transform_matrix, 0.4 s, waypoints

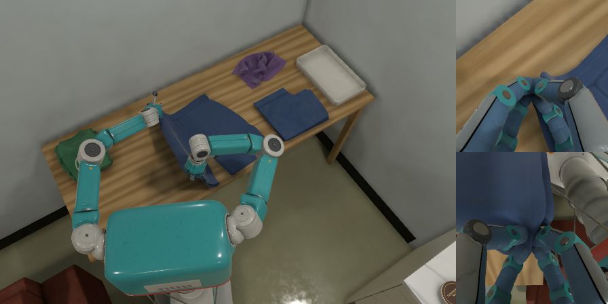R 306 -99 981, -7 19 -98, -92 36 14, 7, tips 0 -14 119, 5 0 122, 0 7 124, -9 0 122. L 711 60 909, 72 -3 -70, 33 -87 38, 0, tips 0 6 122, 3 0 125, 0 -6 125, -10 0 119. Base. Camera -329 -170 2351, 47 -5 -88, -11 -99 0
right matrix: -0.380 -0.922 -0.075 0.306 -0.913 0.362 0.187 -0.099 -0.146 0.139 -0.979 0.981; gripper: 0.007; thumb: 0.000 -0.014 0.119; index: 0.005 0.000 0.122; middle: 0.000 0.007 0.124; ring: -0.009 0.000 0.122
left matrix: 0.616 0.327 0.716 0.711 0.498 -0.867 -0.032 0.060 0.610 0.377 -0.697 0.909; gripper: 0.000; thumb: 0.000 0.006 0.122; index: 0.003 0.000 0.125; middle: 0.000 -0.006 0.125; ring: -0.010 0.000 0.119
base: 0.000 0.000 0.000

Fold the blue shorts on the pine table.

right matrix: -0.311 -0.946 -0.092 0.312 -0.939 0.292 0.180 -0.081 -0.143 0.143 -0.979 0.981; gripper: 0.000; thumb: 0.000 0.010 0.101; index: -0.034 0.000 0.077; middle: 0.000 -0.035 0.073; ring: 0.031 0.000 0.078
left matrix: 0.578 0.392 0.716 0.705 0.544 -0.839 0.020 0.108 0.608 0.378 -0.698 0.909; thumb: 0.000 -0.025 0.094; index: -0.040 0.000 0.071; middle: 0.000 0.038 0.071; ring: 0.025 0.000 0.085
base: 0.002 0.004 -0.076
